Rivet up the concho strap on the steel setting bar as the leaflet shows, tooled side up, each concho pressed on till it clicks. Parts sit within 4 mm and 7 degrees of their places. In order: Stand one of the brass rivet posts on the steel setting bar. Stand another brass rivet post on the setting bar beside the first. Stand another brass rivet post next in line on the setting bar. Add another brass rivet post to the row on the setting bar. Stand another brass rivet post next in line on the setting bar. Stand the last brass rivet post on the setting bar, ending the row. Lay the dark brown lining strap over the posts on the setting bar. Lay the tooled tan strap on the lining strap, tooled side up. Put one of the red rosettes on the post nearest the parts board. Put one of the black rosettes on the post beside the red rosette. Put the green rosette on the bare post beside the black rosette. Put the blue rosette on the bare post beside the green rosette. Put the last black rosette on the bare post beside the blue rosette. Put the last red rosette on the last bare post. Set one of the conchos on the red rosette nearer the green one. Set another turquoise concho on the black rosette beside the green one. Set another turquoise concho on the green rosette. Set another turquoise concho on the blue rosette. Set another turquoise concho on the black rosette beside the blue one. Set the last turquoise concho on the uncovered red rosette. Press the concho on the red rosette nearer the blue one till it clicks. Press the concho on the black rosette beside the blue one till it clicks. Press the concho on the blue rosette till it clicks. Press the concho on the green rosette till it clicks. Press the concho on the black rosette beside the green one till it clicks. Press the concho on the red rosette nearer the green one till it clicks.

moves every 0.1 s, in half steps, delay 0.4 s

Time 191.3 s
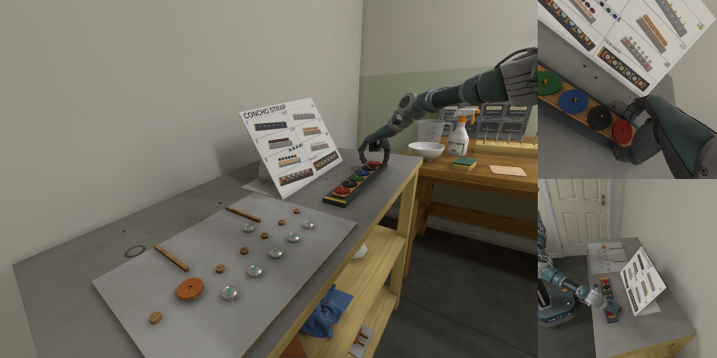C521 R592578472501600500424501565057t515511624i524582625m506582625r490540564l478540558e630509381

R503476494
R503484496
R501490496
hold
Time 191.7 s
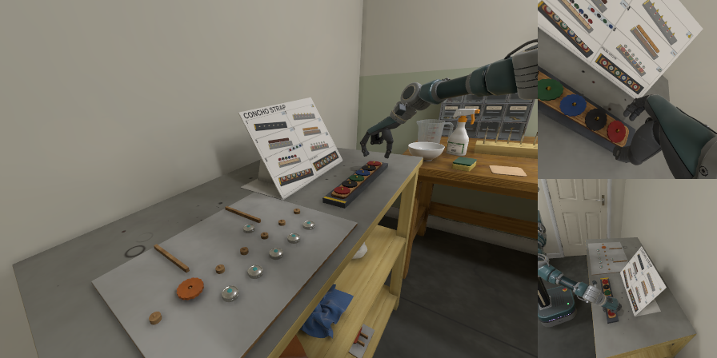C521 R593571471501600500424501565057t515511624i524582625m506582625r490540566l478540559e633505379

hold
hold
hold
hold
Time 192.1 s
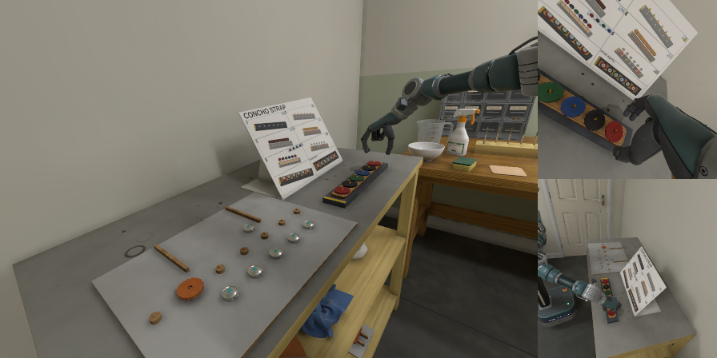C521 R593568471501600500424501565057t515511624i524582625m506582625r490540566l478540559e634504379

Ri499501500m500499500
Rt500495501i498507502m499488495
Rt500487501i495515501m499470480
Rt500481499i494518499m500466462
Rt500483498i493515497m501477461
Rm501491475
hold
Rm500499494
